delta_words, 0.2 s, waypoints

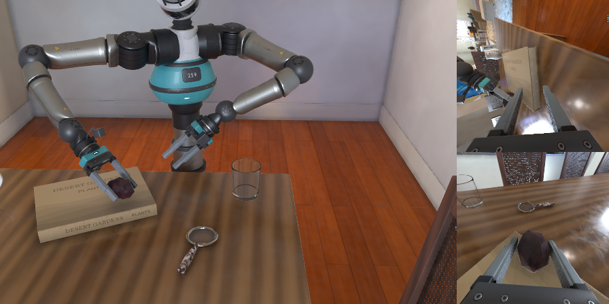R -292 666 1032, 68 59 -44, -54 -1 -84, 64. L -178 664 1206, -75 58 -33, 53 82 24, 43. Camera 1611, 0 47 88, 100 0 0

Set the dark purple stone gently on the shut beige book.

R left 51 down 4 away 4 tipnear 1 cw 3 close 10 L right 0
